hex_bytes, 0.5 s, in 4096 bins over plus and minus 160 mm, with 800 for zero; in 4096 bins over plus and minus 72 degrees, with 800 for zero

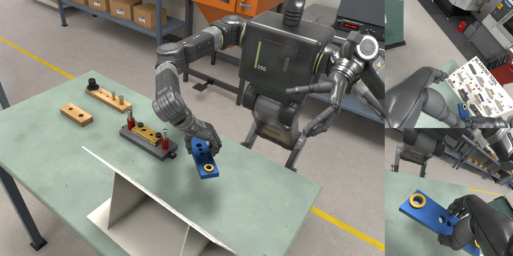R 56 673 718, 0 100 0, 97 0 26, 50, tips 16 15 125, 21 80 126, 4 80 125, -13 80 121, -27 76 110. L 292 447 634, -88 47 -4, -25 -40 88, 96, tips 15 12 123, 21 -106 124, 4 -106 125, -13 -107 122, -28 -104 102. Base. Camera 816, 3 63 77, 100 -5 0

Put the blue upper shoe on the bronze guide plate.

CEA50A7BC7FF809638A29800800800800800800800800800800800800800800800801804802800800800000800800800800800800800800800800800800800800800800800800
